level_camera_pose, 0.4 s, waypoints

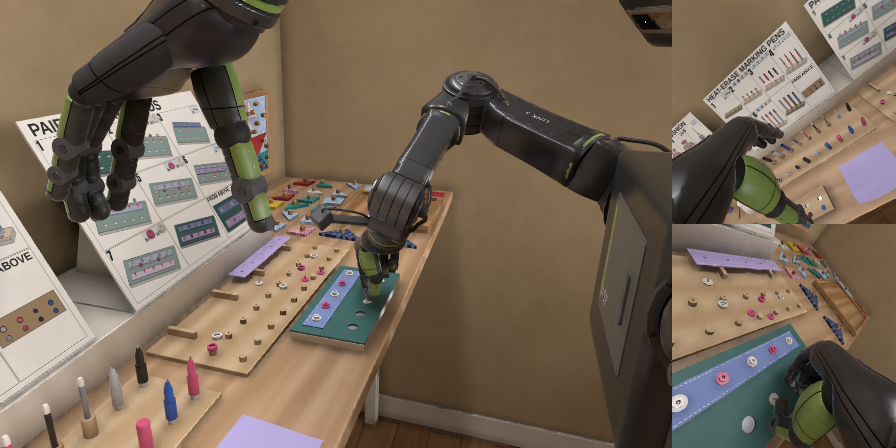R 53 408 778, 0 100 0, -13 0 99, 8, tips 17 30 106, 18 63 107, 6 43 74, -10 40 66, -21 39 59. L -105 108 334, 0 100 0, 94 0 -33, 96, tips 15 12 123, 21 -106 124, 4 -106 125, -13 -107 122, -28 -104 102. Base. Camera 435, 0 34 94, 100 0 0
R513602445500600500487500599008t500500500i500500500m500500500r500500500l500500500 L474527334500600500594500467096t500500500i500500500m500500500r500500500l500500500 B500500500

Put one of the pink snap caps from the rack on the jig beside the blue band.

R495602475500600500454500589007m500501500r500500501l500500501
